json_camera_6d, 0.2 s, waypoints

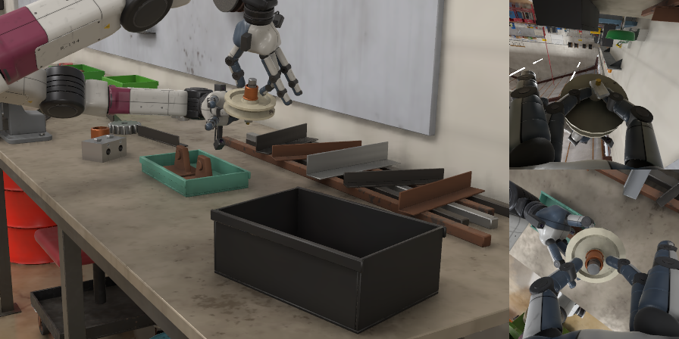R -4 -178 1543, -8 81 58, 89 32 -33, 35, tips 0 -27 145, 23 94 137, 0 26 147, -23 92 138. L -19 -122 1576, 50 16 -85, 87 -11 49, 11, tips 0 18 144, 23 -89 140, 0 -10 145, -23 -82 144. Camera 470, 1 -97 -25
{"right": {"position": [-0.004, -0.178, 1.543], "rotation": [0.458, -0.487, 0.743, 0.885, 0.325, -0.333], "gripper": 0.035, "thumb": [0.000, -0.027, 0.145], "index": [0.023, 0.094, 0.137], "middle": [0.000, 0.026, 0.147], "ring": [-0.023, 0.092, 0.138]}, "left": {"position": [-0.019, -0.122, 1.576], "rotation": [0.019, 0.981, 0.194, 0.866, -0.113, 0.487], "gripper": 0.011, "thumb": [0.000, 0.018, 0.144], "index": [0.023, -0.089, 0.140], "middle": [0.000, -0.010, 0.145], "ring": [-0.023, -0.082, 0.144]}}

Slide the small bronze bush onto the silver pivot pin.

{"right": {"position": [-0.002, -0.191, 1.537], "rotation": [0.454, -0.487, 0.746, 0.887, 0.322, -0.330], "gripper": 0.026, "thumb": [0.000, -0.024, 0.146], "index": [0.023, 0.103, 0.129], "middle": [0.000, 0.021, 0.147], "ring": [-0.023, 0.103, 0.129]}, "left": {"position": [-0.020, -0.123, 1.575], "rotation": [0.022, 0.981, 0.192, 0.867, -0.115, 0.485], "gripper": 0.000, "thumb": [0.000, -0.003, 0.134], "index": [0.023, -0.090, 0.140], "middle": [0.000, 0.024, 0.122], "ring": [-0.023, -0.081, 0.144]}}
